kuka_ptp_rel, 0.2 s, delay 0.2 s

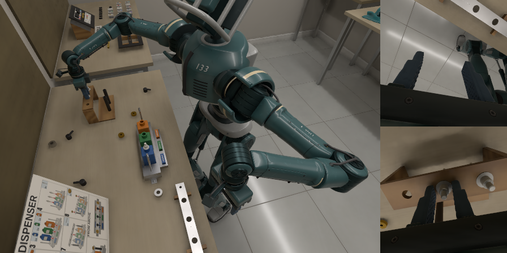R joints 93 66 -107 79 -86 76 -152, 486 -457 935, 1 0 -100, -26 -97 0, 26. L joints 123 105 -105 132 -84 108 -150, 258 409 1061, 0 -1 -100, 0 -100 1, 60. Torso joints 435. Base. Camera 480 600 1687, -33 -58 -74, -86 51 -2

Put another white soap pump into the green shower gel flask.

R: GRIP(9.8)
